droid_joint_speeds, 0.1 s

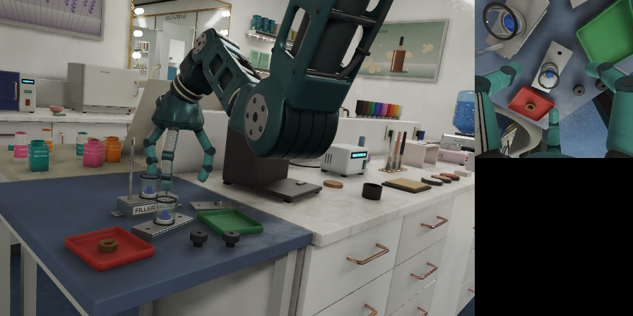R joints 48 17 99 20 -81 151, 403 -308 987, 0 -1 -100, -96 28 0, 98, tips 0 -57 153, 49 29 152, -50 29 153. Torso joints 814. Camera 104 344 1160, 26 -95 -18, -95 -28 11

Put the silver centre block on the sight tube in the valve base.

[-0.04, -0.15, 0.04, 0.01, 0.07, -0.10, 0.33, 0.000, 0.000, 0.000, 0.000, 0.000, 0.000, 0.000, 0.000, 0.000, 0.000]
